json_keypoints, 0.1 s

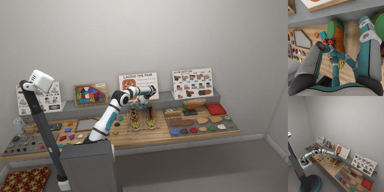R 655 -338 179, 35 45 -82, -73 -42 -54, 1, tips 0 -7 133, 90 -29 145, 6 6 134, -6 7 134, -89 -29 145. Base. Camera -833 -279 1203, 85 -6 -53, -10 -99 -5
{"arm": {"points": [613.1, -392.0, 277.6, 662.6, -334.1, 184.2, 647.4, -342.8, 173.1], "thumb": [0.0, -6.6, 132.6], "index": [89.8, -28.7, 145.3], "middle": [6.2, 6.1, 133.6], "ring": [-6.5, 7.3, 134.3], "little": [-88.9, -28.8, 145.2]}, "base": [0.0, 0.0, 0.000]}

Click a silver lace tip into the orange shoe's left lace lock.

{"arm": {"points": [618.3, -366.9, 337.7, 662.9, -333.5, 230.9, 648.6, -345.3, 223.2], "thumb": [0.0, -1.2, 128.7], "index": [89.7, -28.6, 145.3], "middle": [1.2, 1.1, 128.6], "ring": [-1.4, 1.3, 128.3], "little": [-89.4, -29.0, 144.8]}}
